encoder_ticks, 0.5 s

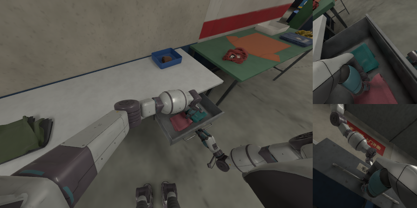R joints 50 58 -121 83 -98 -94 162, 417 -369 679, 84 34 -41, 38 15 91, 0, tips 21 51 152, 30 63 154, 6 62 153. L joints 71 -9 -91 59 53 -63 13, 563 -326 691, -19 34 -92, -45 80 39, 0, tips 22 -41 154, 30 -60 154, 10 -60 154. Torso joints 523. Base. Head -6 54. Camera 155 -7 1488, 58 -6 -81, -10 -100 0
2616,2708,674,2989,936,977,3891,0,21,51,152,30,63,154,6,62,153,2853,1942,1011,2720,2656,1330,2201,0,22,-41,154,30,-60,154,10,-60,154,523,0,0,2048,1983,2668

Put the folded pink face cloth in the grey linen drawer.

2616,2710,673,2989,935,976,3888,0,25,83,137,29,41,144,7,58,150,2853,1944,1013,2726,2650,1330,2210,0,22,-46,150,30,-71,154,6,-75,154,524,0,0,2048,1985,2667
